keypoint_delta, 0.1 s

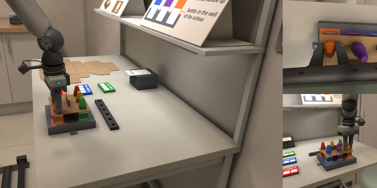R -266 378 750, 0 100 0, -51 0 86, 25. Base. Camera 465, 2 39 92, 100 -5 0

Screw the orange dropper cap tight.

R500500500493500503506500496
